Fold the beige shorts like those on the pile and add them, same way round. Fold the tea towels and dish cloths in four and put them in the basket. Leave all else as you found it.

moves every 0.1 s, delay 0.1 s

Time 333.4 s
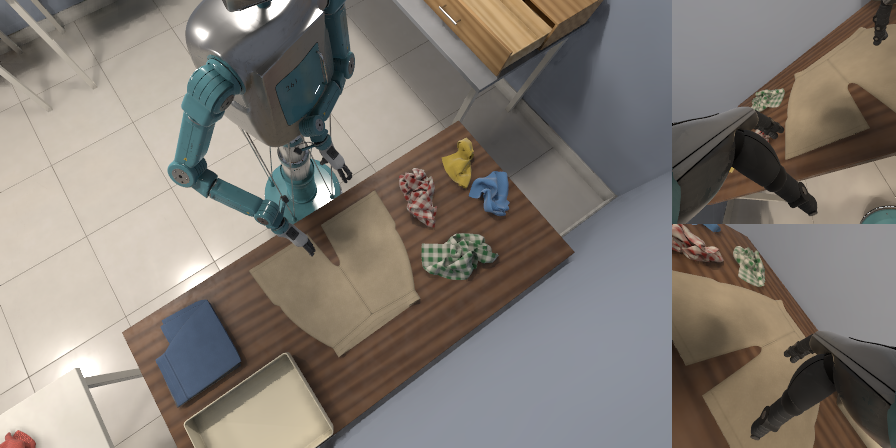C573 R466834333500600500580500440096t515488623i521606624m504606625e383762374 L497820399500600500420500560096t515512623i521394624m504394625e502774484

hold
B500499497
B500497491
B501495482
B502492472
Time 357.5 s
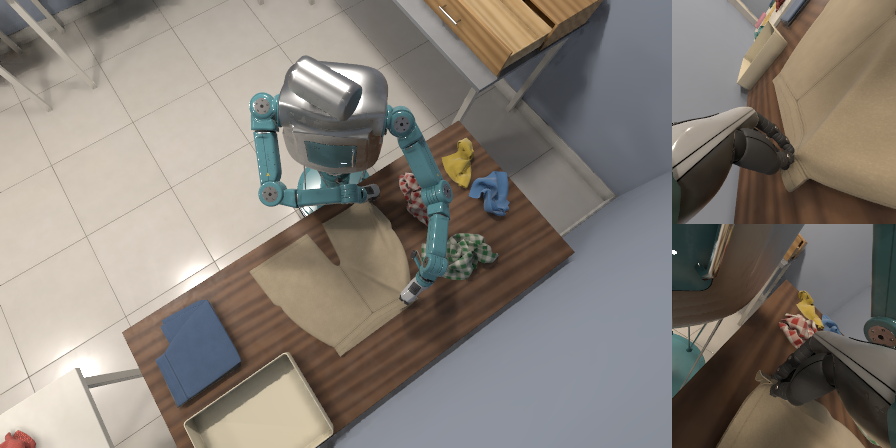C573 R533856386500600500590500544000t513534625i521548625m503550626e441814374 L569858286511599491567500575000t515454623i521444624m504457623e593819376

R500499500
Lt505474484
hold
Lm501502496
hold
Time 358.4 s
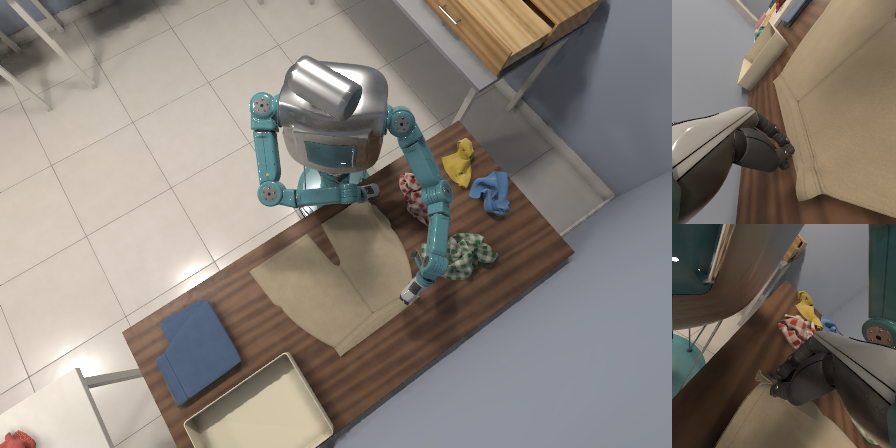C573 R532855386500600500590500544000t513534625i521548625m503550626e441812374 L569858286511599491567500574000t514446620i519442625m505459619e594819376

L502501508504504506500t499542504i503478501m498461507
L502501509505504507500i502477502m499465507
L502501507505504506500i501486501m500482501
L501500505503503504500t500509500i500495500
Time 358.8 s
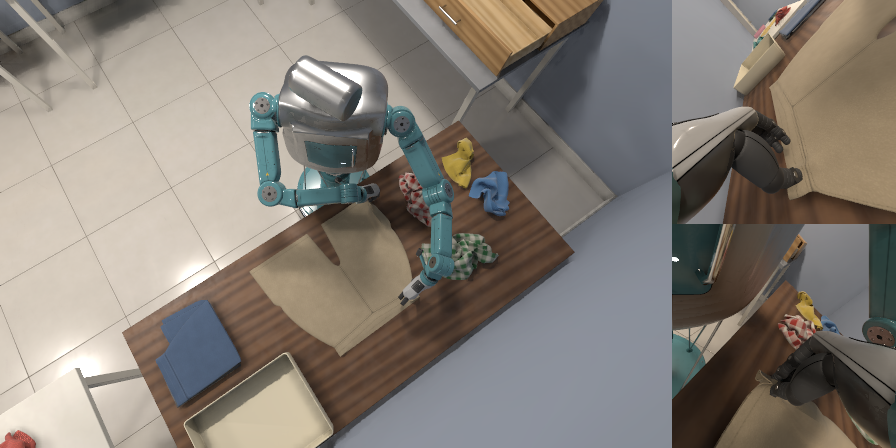C573 R532855386500600500590500544000t513534625i521548625m503550626e441812374 L569858289501600497571502571046t514483624i522420627m503424626e594819376

L501500503i500500499
hold
Li500501500
Lt501499501
Li499500500
Li499501500
Li499501499
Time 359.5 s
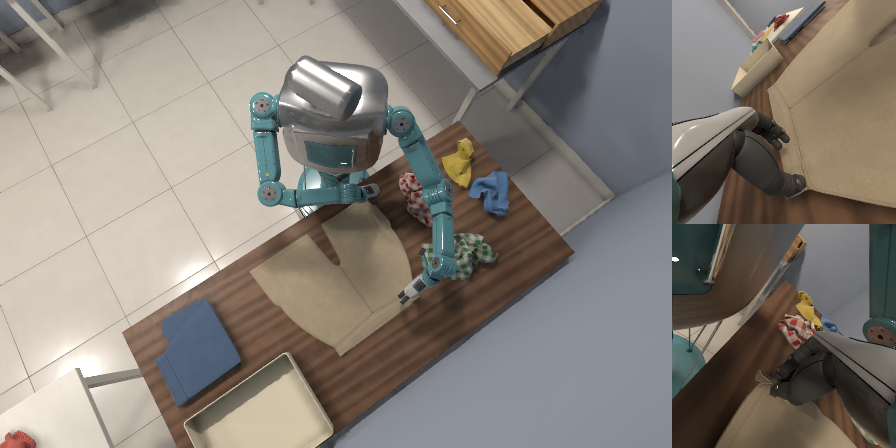C573 R532855386500600500590500544000t513534625i521548625m503550626e441812374 L569858291499600498572502569053t515487624i521419626m504420626e595818376

hold
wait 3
L500506500501500500500
L500512500
L500517500
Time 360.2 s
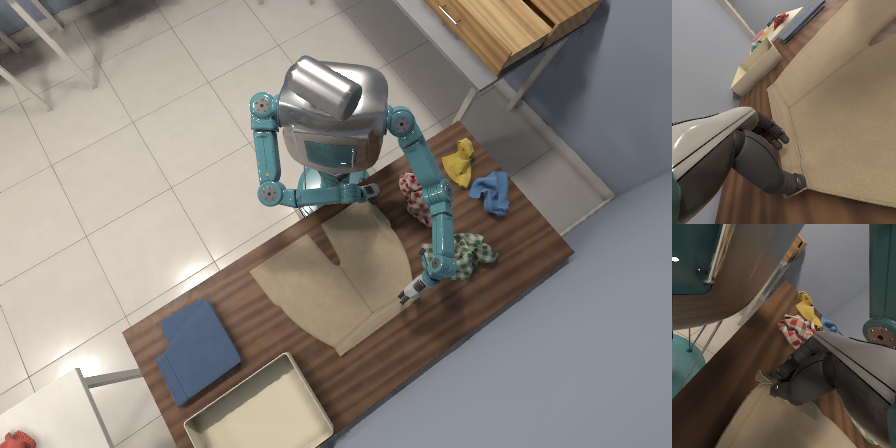C573 R532855386500600500590500544000t513534625i521548625m503550626e441812374 L570859291499600499572501569052t515487624i521420625m504420626e594818376

L500519500
L500517500
L500512500
L500506500
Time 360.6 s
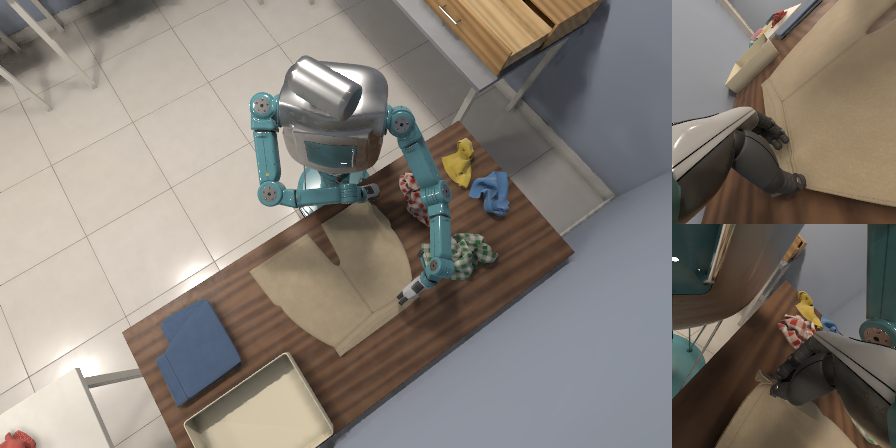C573 R532855386500600500590500544000t513534625i521548625m503550626e441812374 L570866291499600499572501569052t515487624i521420625m504420626e593820376

hold
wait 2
L500501500
L500502500
L500503500
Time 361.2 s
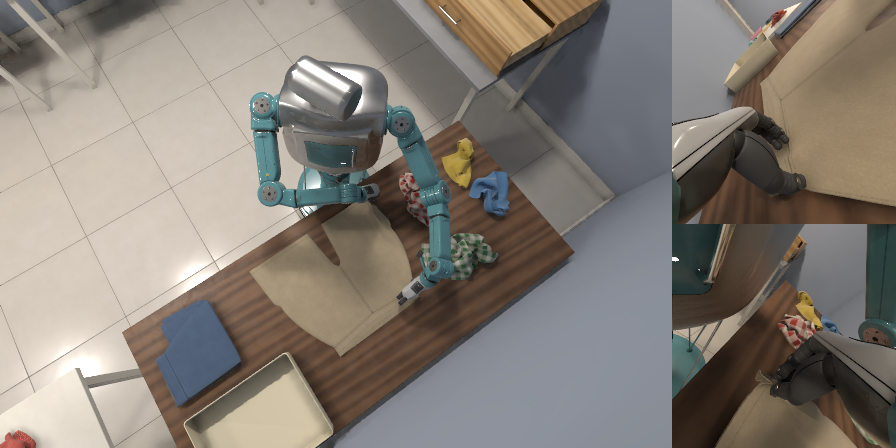C573 R532855386500600500590500544000t513534625i521548625m503550626e441812374 L570867291499600499572501569052t515487624i521420625m504420626e592821376

hold
L500503501m501500500
hold
L500503500i500499500m501499500
Lt501499500
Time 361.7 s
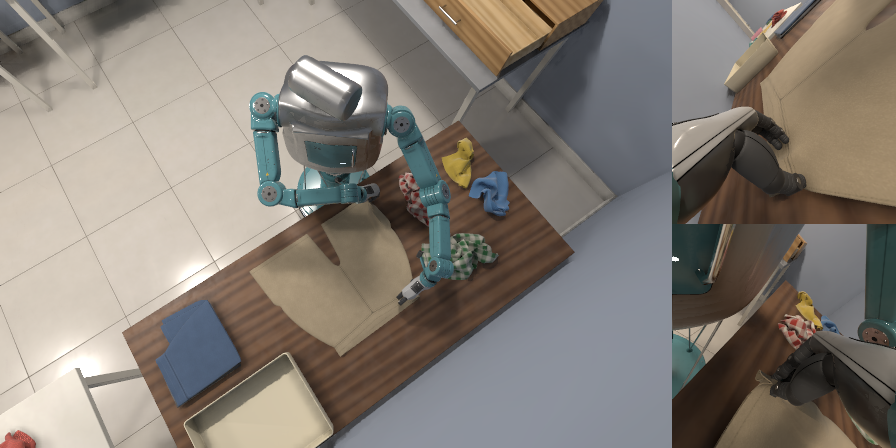C573 R532855386500600500590500544000t513534625i521548625m503550626e441812374 L570868291499600499572502569052t515487624i521420625m504420625e592821376

hold
L500503501m500499500
Li501499500
hold
Lt500495500i500505500m500504500
L499504500
Lm500504500
L499504499t500495500i500505500m500504500
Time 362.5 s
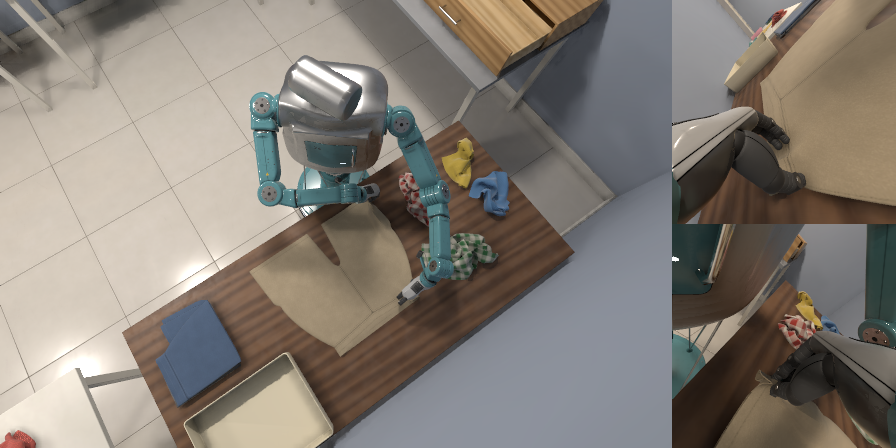C573 R532855386500600500590500544000t513534625i521548625m503550626e441812374 L569868290499600499572502570048t515485624i521422625m504422625e592821376

Lm500504500
L499504500i500505500m500504500
L499505500t500495500i500505500m500504501
Li500505500m500504501
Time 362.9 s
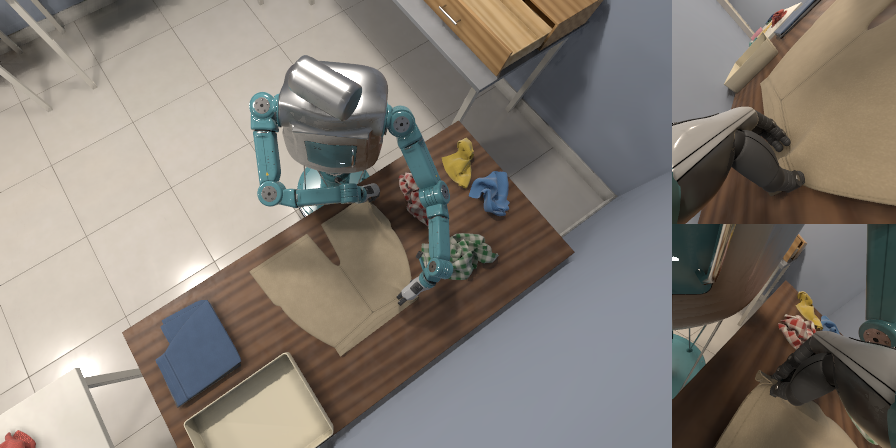C573 R532855386500600500590500544000t513534625i521548625m503550626e441812374 L569868290499600499572502569042t515483625i521426625m504425625e591821376

L500505500t500495500i500505500m500504500
L500505500t500495500i500505500m500505500
L500505500501500500500t500494500i500506500m500505500
L500505500i500506500m500505500
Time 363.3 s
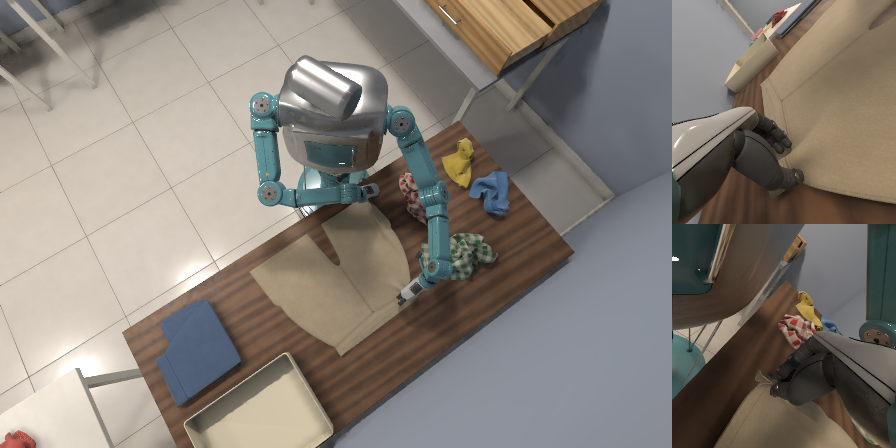C573 R532855386500600500590500544000t513534625i521548625m503550626e441812374 L568868289499600499572502569035t515480625i521430626m504429625e591821375

L500505500t500494500i500506500m500505500
L500505500t500493500i500507500m500505500
Lt500493499i500507499m500505500
L500505500t500493499i500508499m500505500
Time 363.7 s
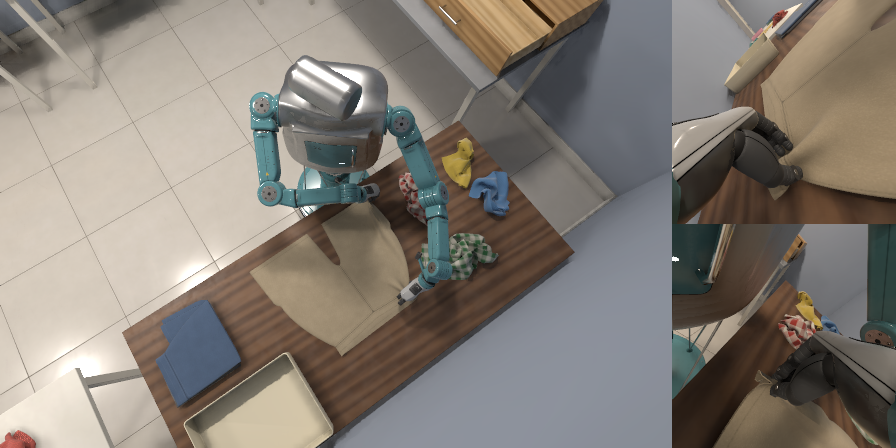C573 R532855386500600500590500544000t513534625i521548625m503550626e441812374 L568868289498600499572502570027t516476625i521435626m504434625e590821375

Lt499493499i500508499m500505500
L500505500m500505500
Lt499495500i500506500m500505500
Lt500495500i500506500m500505500
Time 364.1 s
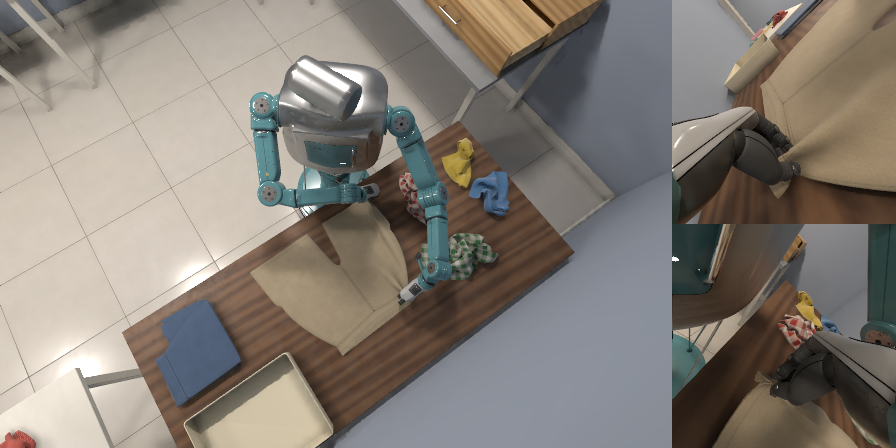C573 R532855386500600500590500544000t513534625i521548625m503550626e441812374 L567868289498600499572502570013t515470625i522443626m504440625e590821375

Lt500494500i500507499m500505500
Lt500493499i500508498m500505500
Lt500497499m500506500
Lt500490497i499506498m500503499
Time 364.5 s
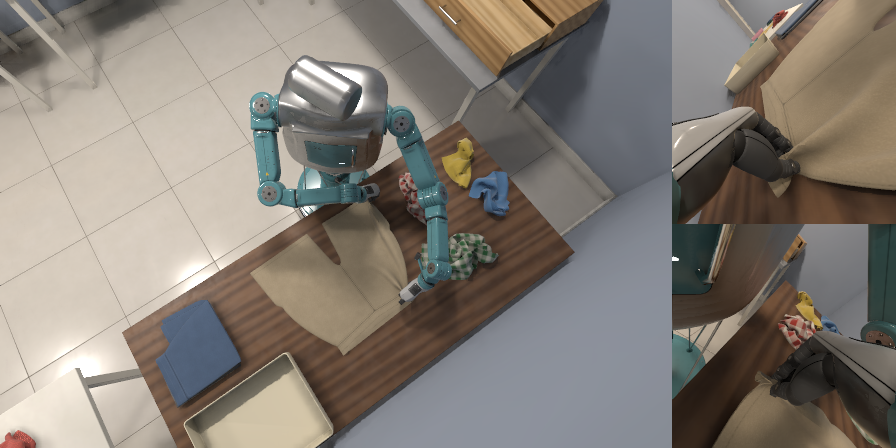C573 R532855386500600500590500544000t513534625i521548625m503550626e441812374 L567868289498600499572502570007t515468625i522447626m505444626e590820374

L502506501t502475491i497514494m500507496
Lt504462483i497522488m500511493
Lt505459480i497526486m500512493
Lt506461480
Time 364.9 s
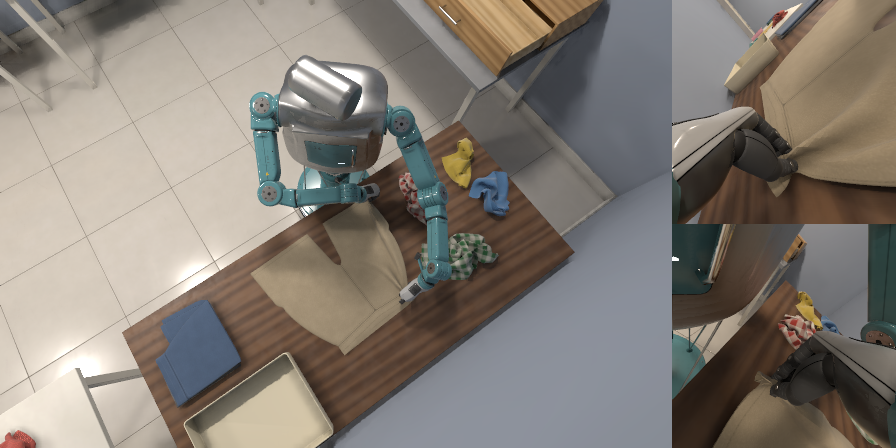C573 R532855386500600500590500544000t513534625i521548625m503550626e441812374 L567868289498600499572502569002t514465625i519449625m504448624e590820374

R500500499
R497496497 L501504501t505461480i497527486m502511495
R493491495501499499500e492491496 L500501500500500499500
R490486493501499498500e487484493 L500497500t505461479
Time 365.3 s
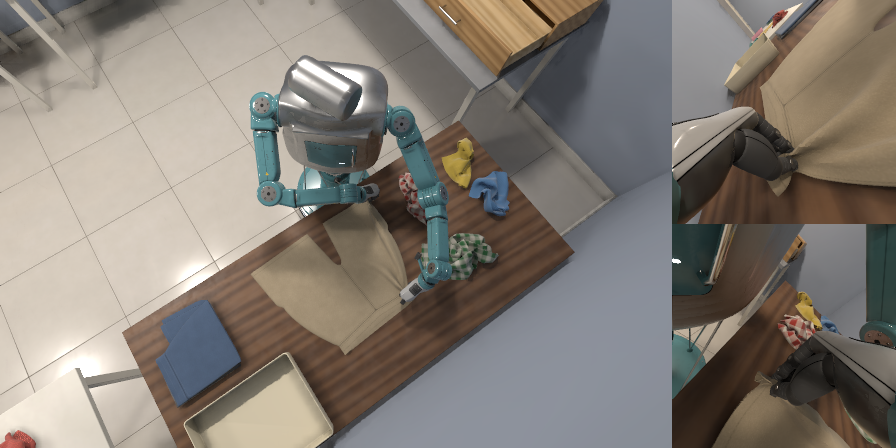C573 R532854386500600500590500544000t513534625i521548625m503550626e440812373 L567868289498600499572502570000t515464625i521449626m502448624e590820374

R487482491501499498500e484484493 L499493500499500499500t506460479i496528485m503512494
R485480490501499498500e484488496 L499490499
R485479490502499498500 L499488499499499499500
R485479490502499498500 L499487499499499498500
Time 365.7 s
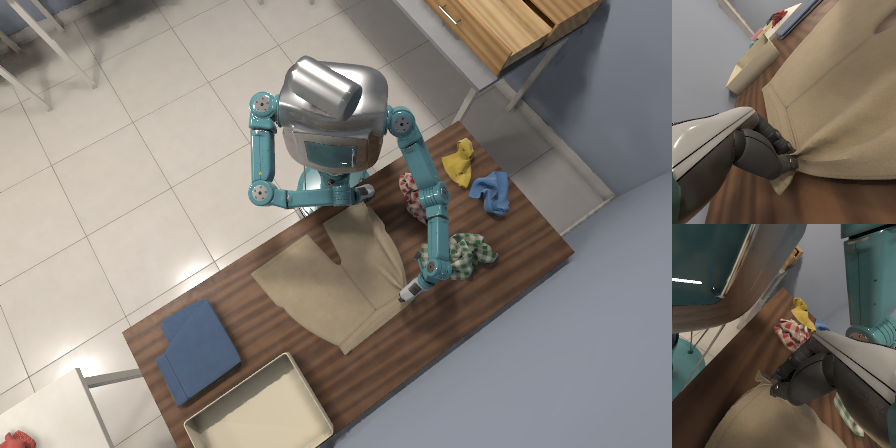C573 R526846382504600502589496545000t513534625i521548625m503550626e434806371 L567864288500600498572502570000t516463625i522451625m509449624e591820375

R486480490502499498500 L499489500
R485480490501499498500 L498489499499500499500
R485480490501499498500 L498489499
R485480490501499498500 L499488499499500499500
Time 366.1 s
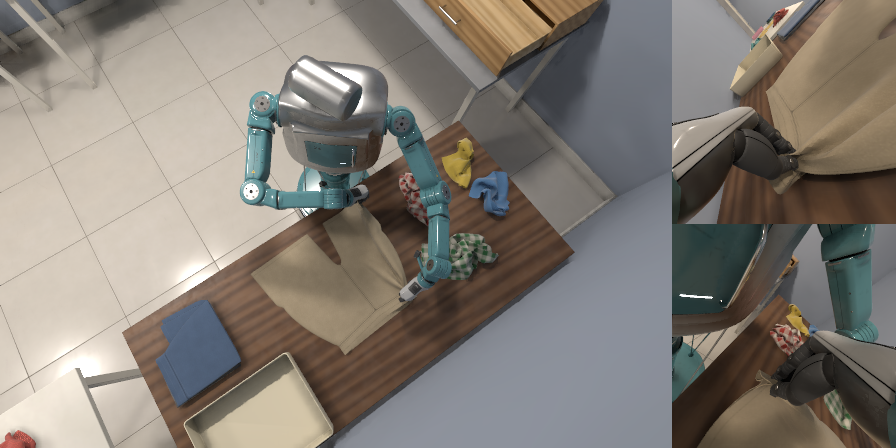C573 R521838378507600504588492547000t513534625i521548625m503550626e428804371 L567860288502600497571501570000t516463625i522451625m508449624e592819375

R486480490501499498500 L499488499499500499500
R486480490502499498500 L499489499499500499500
R486480490502499498500 L499489499499500499500
R487483491501499498500 L499490500
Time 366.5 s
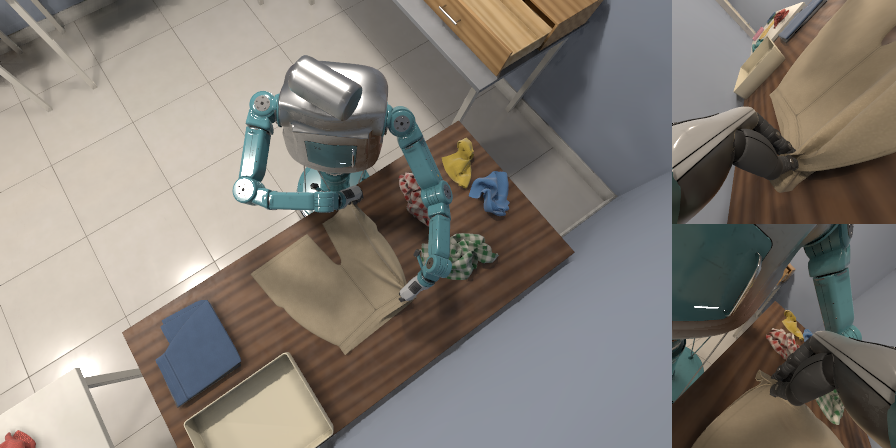C573 R514829373510599506587488548000t514534625i521548625m503550626e423801371 L566855288503600495571501570000t516463625i522450625m508449624e593818374

R490488494 L499492500
R495493497
Rm502485492
L500500500
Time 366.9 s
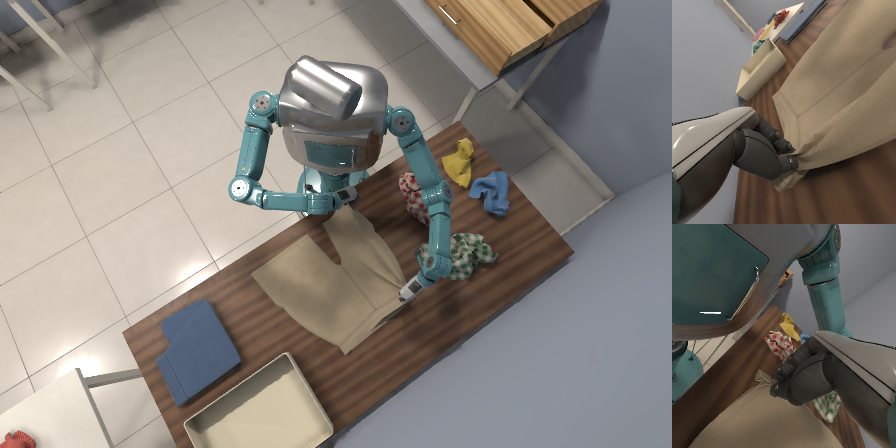C573 R511824371512599507587487548000t514534625i521548625m503550626e420799371 L566852288504600495571501570000t516463625i522451625m508449624e593817374

hold
hold
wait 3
B502498500
B508491500
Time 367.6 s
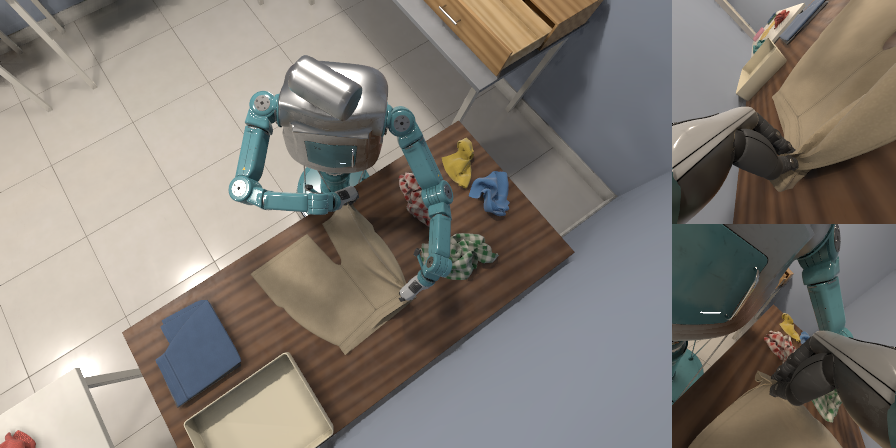C573 R511824371511599507587487548000t514534625i521548625m505550626e420799371 L566852288504600495571501570000t516463625i522451625m508449624e593817374

B517481500
R497500498501500499500 L498500498500500499500 B526471500
B533463500
L499500499 B538457500
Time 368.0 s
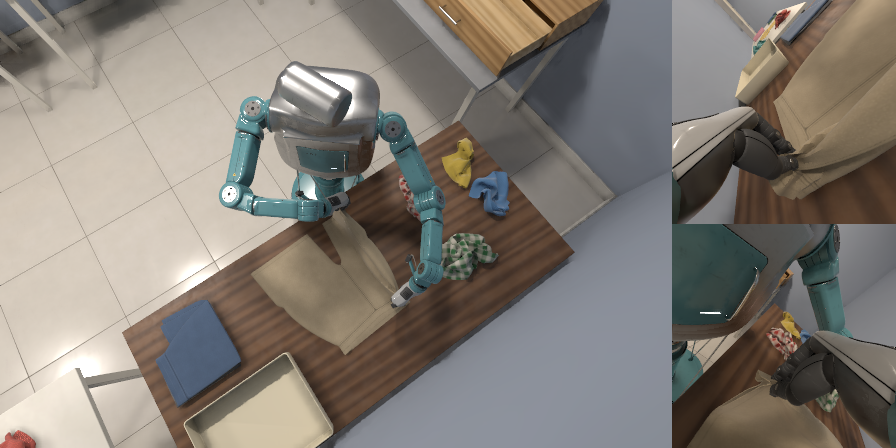C573 R501824364512599507587486548000t514534625i521548625m505550626e412799365 L556852280504600495571501570000t516463625i522451625m508449624e585817368

B540454500
B540454500
R500500501 B538457500
R501500501 B533462500
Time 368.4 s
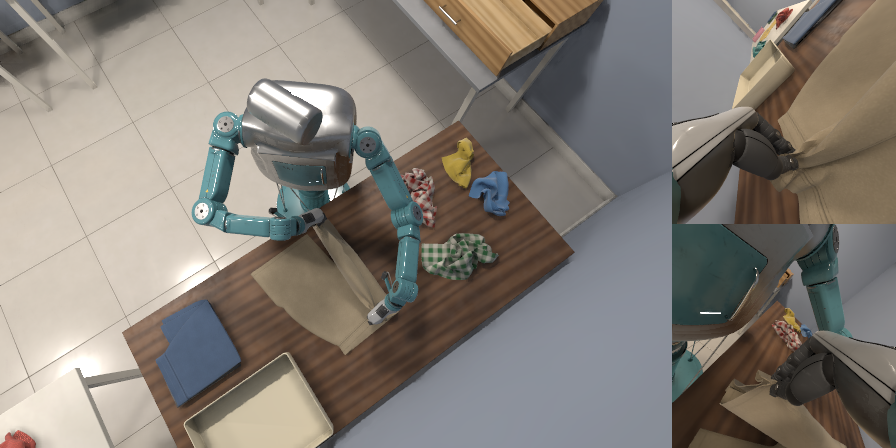C573 R479824348512599507586486548000t514534625i521548625m505550626e390799350 L534852265504600495571501570000t516463625i522451625m508449624e564817353

B527470501
L501500501 B519479501
B509490500
hold
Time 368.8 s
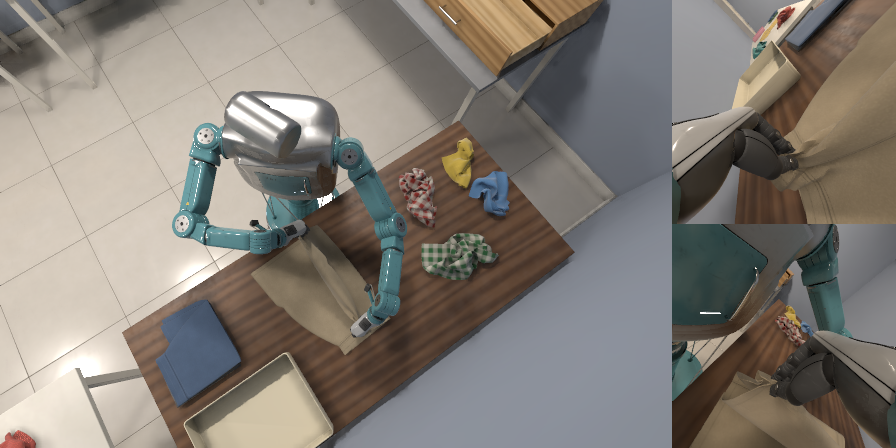C573 R466824339512599508586486548000t514534625i521548625m505550626e376799339 L521852256504600495571500570000t516463625i522451625m508449624e549816343

hold
hold
hold
hold
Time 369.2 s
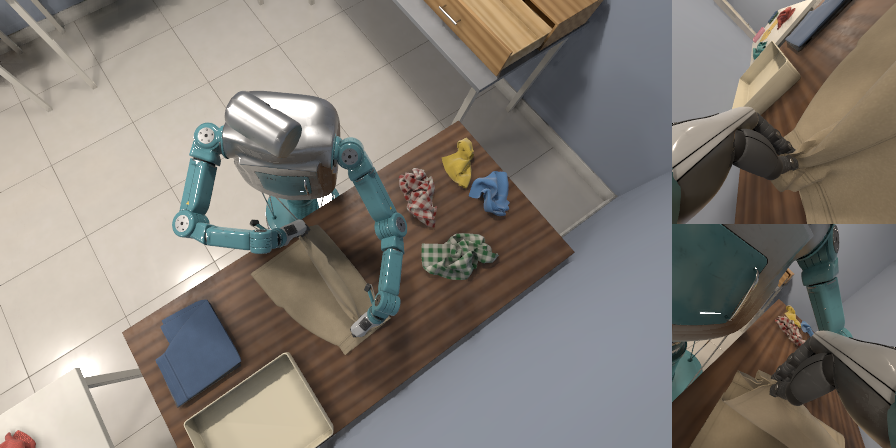C573 R466824340512599507586486548000t514534625i521548625m505550626e375799339 L521852256504600495571501570000t516463625i522451625m508449624e548817343

hold
hold
hold
hold
hold
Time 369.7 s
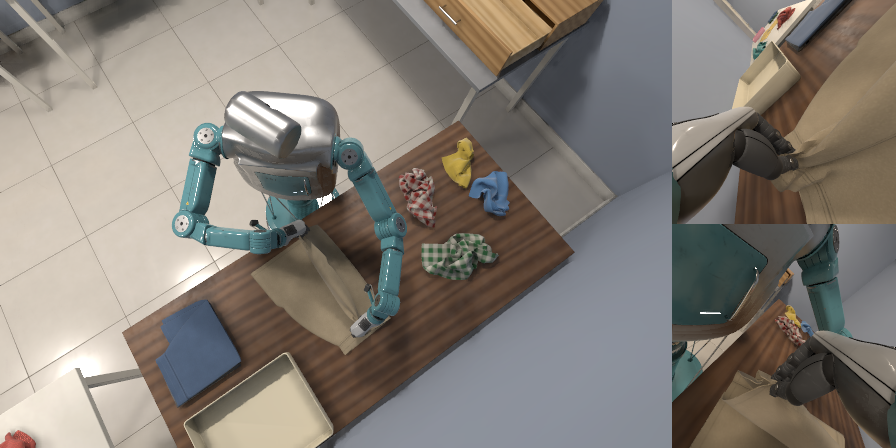C573 R466824339512599507586486548000t514534625i521548625m505550626e375799339 L521852256504600495571501570000t516463625i522451625m508449624e548817342

R494503496500500499500 L499500499500500499500
R487507491501500498500 L498500499500500498500
R481511486502499498500 L497501498501500497500
R478514484502499498500 L496502497501500497500
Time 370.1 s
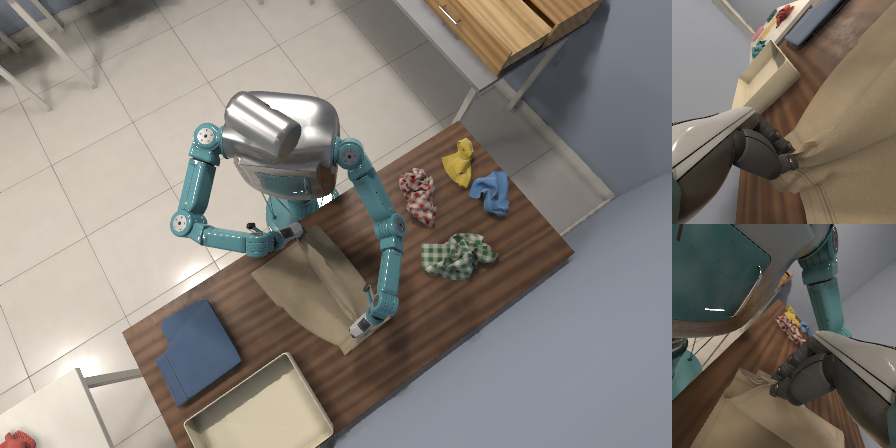C573 R463826337514599508586484548000t514534625i521548625m505550626e373801340 L521852256506600495571499570000t516463625i522451625m508449624e548816342

R477516482501499497500 L496503497501501496500
R477517483501499497500 L496503497500501496500
R477517484501499497500 L496503497500500496500
R478518484501499498500 L496504497501500496500
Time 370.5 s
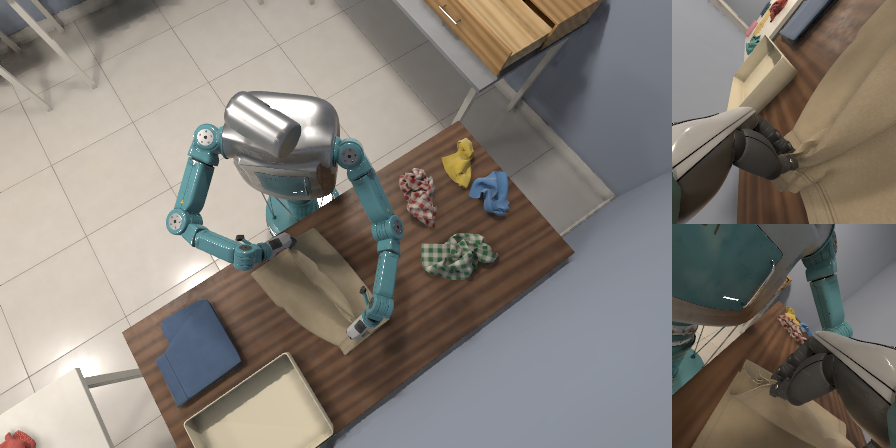C573 R453833330518598511585479549000t514534625i521548625m505550626e367806344 L519853254511599496572495570000t516463625i522451625m508449624e546816340

R479519484501499498500 L496504497501500496500
R480519485502499497500 L496505497501500496500
R480520486502499497500 L495505498501500497500
R480520486502499497500 L495505497501500496500
